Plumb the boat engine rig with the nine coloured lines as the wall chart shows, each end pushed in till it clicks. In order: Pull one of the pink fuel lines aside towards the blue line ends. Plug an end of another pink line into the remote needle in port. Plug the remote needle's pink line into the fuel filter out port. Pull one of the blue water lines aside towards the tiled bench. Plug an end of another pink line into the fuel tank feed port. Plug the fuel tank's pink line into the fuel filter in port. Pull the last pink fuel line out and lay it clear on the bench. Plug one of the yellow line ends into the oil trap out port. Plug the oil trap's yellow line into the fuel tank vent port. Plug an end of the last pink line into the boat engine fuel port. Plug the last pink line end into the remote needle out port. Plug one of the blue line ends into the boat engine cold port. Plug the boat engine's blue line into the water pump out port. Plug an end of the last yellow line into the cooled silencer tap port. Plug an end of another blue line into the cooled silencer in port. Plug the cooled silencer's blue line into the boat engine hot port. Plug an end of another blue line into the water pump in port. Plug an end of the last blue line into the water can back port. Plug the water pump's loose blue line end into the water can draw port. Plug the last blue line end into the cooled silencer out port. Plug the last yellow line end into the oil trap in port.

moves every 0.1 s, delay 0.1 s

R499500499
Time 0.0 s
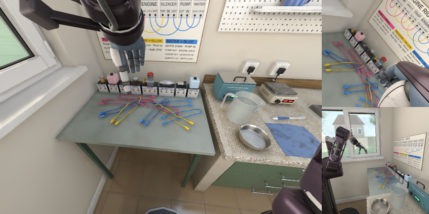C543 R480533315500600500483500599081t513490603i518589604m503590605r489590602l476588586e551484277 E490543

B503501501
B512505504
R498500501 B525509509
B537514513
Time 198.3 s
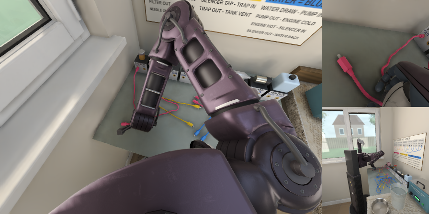C562 R474628300498599485469514594013t514521590i514558592m506537562r492534554l482533549e512540327 E481562

Rl500500501
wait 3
R499499499
R497490499499500503500
R494480498498501508500
R491476496495502514500
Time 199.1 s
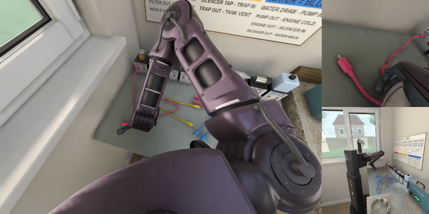C562 R474626300495599484469514594013t515521590i514558592m506537562r492534555l482533550e514537328 E481562

R488478495494503519500
R490485496495502515500
hold
hold
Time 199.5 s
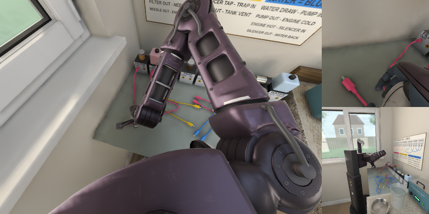C562 R469619298476595478469514594013t515521590i514558592m506537562r492534555l482533550e521538330 E481562

hold
hold
R491506499503503503500t500501500i500499500
R482512498505506506500t500506498i501495498m500500499r500500499l501500499e477524496
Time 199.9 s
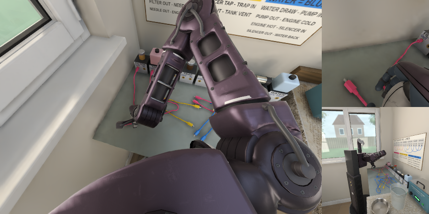C562 R469619298474594478469514594013t515521590i514558592m506537562r492534555l482533550e521539330 E481562

R475516497506508508500t500503499i500497499m499500500r500499500l501500500e465524492
R476516497506508508500t500509497i501492497m500500499r500500499l500500499e451506484
R481516497506506506500t500502500i500497500m500500501r500500501l500500501e451497482
R487515498505504504500t501509497i502491496m500500499r500500499l500501499e459497482
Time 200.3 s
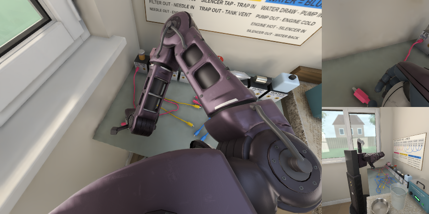C562 R461624298464592487477505597006t515526589i515553590m505537561r492534555l482533549e510544327 E481562

R494513499t500495502i499504502m500500501r500500501l500500501e478504489
R498512500e491506496
Rt499494503i498507504e497508498
R500504500500500500500i499503501
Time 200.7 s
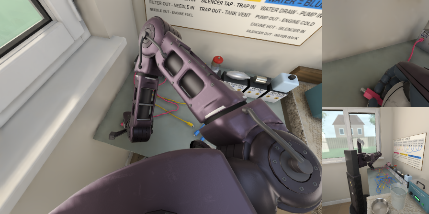C562 R457630298460591492480500598007t515525589i515553591m505537562r492534555l482533550e498545322 E481562

hold
hold
Rt499503501i500497501
Ri500496501
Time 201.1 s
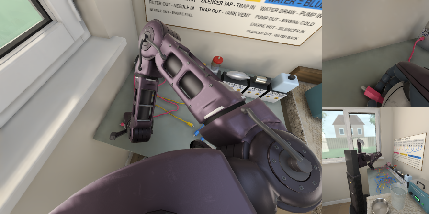C562 R457630298460591492481500598008t515525590i515554591m505537562r492534555l482533550e499546322 E481562

R500503499t499503501
Rt499499500i500499500
Rt500507496i501493496m500500499r500500499l500500499
Rt501515492i503485491m500500497r500500497l501500498
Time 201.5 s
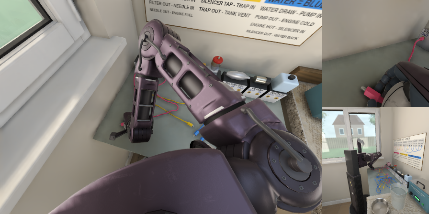C562 R457630298460591493481500598005t515527589i515551591m505537562r492534555l482533550e498546322 E481562

R500503500t502521488i504481488
Ri503484490m500500497r500500498l501500498
Rt502520490i503483490m500500497r500500498l501500498
Rr500500498
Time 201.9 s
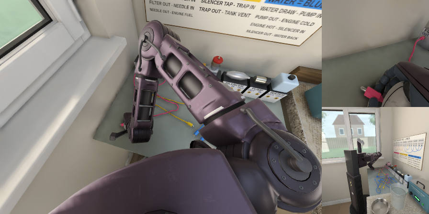C562 R457631298460591492480500598001t515529588i516549589m505537558r492534553l483533548e498546322 E481562

Rm500500497r500500498l500500498
Rt502520489r500500498l500500498
hold
Rm500500498r500500498l500501498
R500502501
R500498501
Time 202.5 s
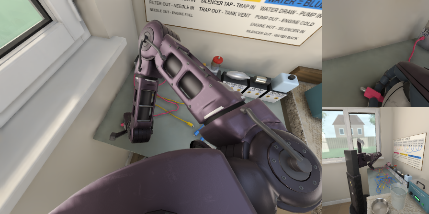C562 R457630298460591493481499598001t515529589i516548590m506537554r492534549l483533545e498546322 E481562

R500493501i504483488m500501499r499501499l500501499
R500485500t503518490i503484489
R500479499t503513493i503487492m500501499r500501499
R500473499t503508496i502492496m500501499r500501499l500501499
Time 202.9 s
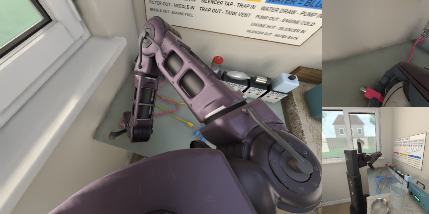C562 R458627298460591492481500598001t514529589i516549591m505538553r491535548l482534543e500542322 E481562

R500471499t502508496m500500499
R500480499i501493496r500501499
Ri500492496
R499499499
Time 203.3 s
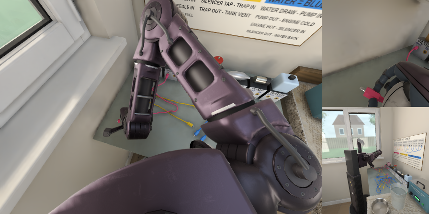C562 R458618298460591492481500598003t515528590i516549591m506538552r492536547l482535542e501535322 E481562

hold
hold
R501476505496510500500
R502453511493521500500e513447491
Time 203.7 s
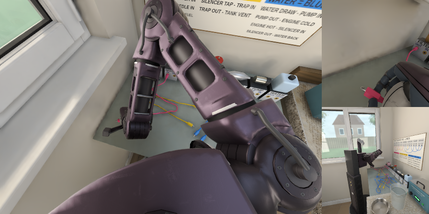C562 R458617298460591492481500598003t515528590i515549591m506538552r492536547l482535542e501535322 E481562

R503439515491527501500t502510495i502491495m500500501e516424479
R503440514491527501500t502512494i502489494e523431477
R503440517490528502500t502515492i502487492e534447483
R504445521490529503500t502517491i503486491e537463489
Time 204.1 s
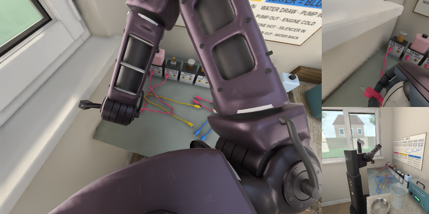C562 R459590305456590497522514597002t515529589i516549591m505538552r492536547l482535542e512506316 E481562

R506457527490530505500t503518489i503484489e534478495
R507470533491531506500t504520488i503482487
R508485541492532507500e521496502
R509495545492532507500t504521487i505481487e515498501
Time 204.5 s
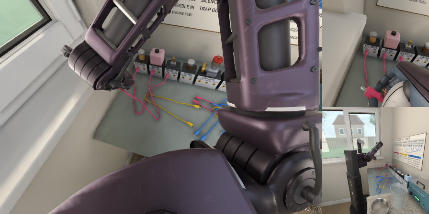C562 R461577318449586505557529577001t515529589i515549591m505538553r492536547l482535542e524500315 E481562

R509500547493532508500e512504504
R509501547494531509500e511510509
R509508545496531509500
R508515542497530509500
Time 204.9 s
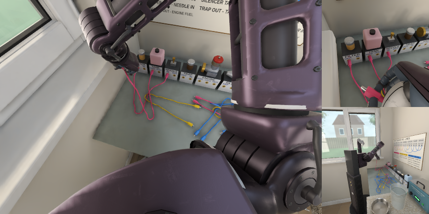C562 R465578338445581521580543542001t516530589i515549591m505538553r492536547l482535542e529503318 E481562

R506525535498527508500
R504530528499523508500
R503533520500518506500e496528514
R503533516500515505500e496527512
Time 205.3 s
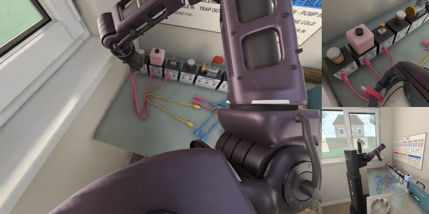C562 R467589351446576537584553514001t516530589i515549591m505538553r492536547l482535542e528513323 E481562

R503533514500514505500t503519489i504482488
R502533513501514505500t502514493i503486492m500500499r499501500
R501533513501514505500t502510496i502490495r499501499
R502533513501514505500t502510495r500501500e499533510
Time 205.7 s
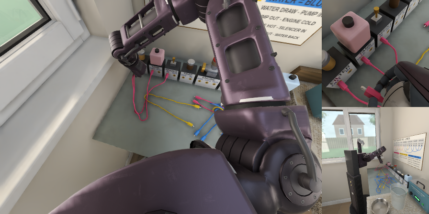C562 R468602357450572548581558497002t516529590i515549591m506538552r491536546l482535542e525523327 E481562

R502533513501513505500t502513493i503487493
R503533513501513504500t501512494i502490495
R502532513502513504500m500500501
R501530512502513504500t502514493i503488493e498534504
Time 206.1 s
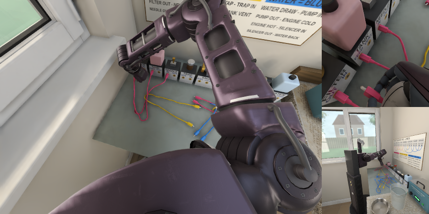C562 R470616363455569557576563484002t516529590i517549591m506538552r492537547l482535542e524536330 E481562

R501520507501509503500t503516491i502485491
Rt503518489i503484489
Rt502517490i503485491
Rt501512494i502489494m500500499
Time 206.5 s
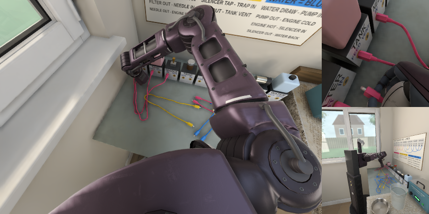C562 R470621366458567561572565478002t516529590i516549591m505538553r492537547l482535542e524543330 E481562

R499499499t501510495i501491495
R500500502500499500500
R501501508499498501500m500500501
R503502513498498501500
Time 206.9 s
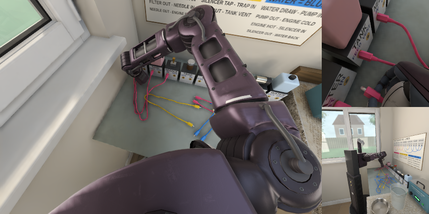C562 R470622367457567560572566479002t516529590i515549591m506538552r492537547l482535542e525543331 E481562

R503501513
R503500509
R501499504
hold
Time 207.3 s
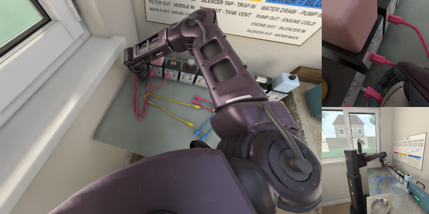C562 R472622371456568559572566478002t516529590i515549591m505538553r492537547l482535542e525544331 E481562

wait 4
R499499498
hold
hold
hold
R500499499501499500500
R501499500501498499500
R501499501
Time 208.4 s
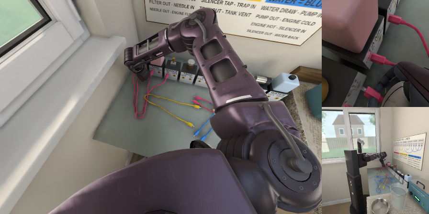C562 R471622371456567559572566479002t516529590i515549591m505538553r492537547l482535542e526544331 E481562

R501499502
R502499502
R503498502500501501500
R503498502
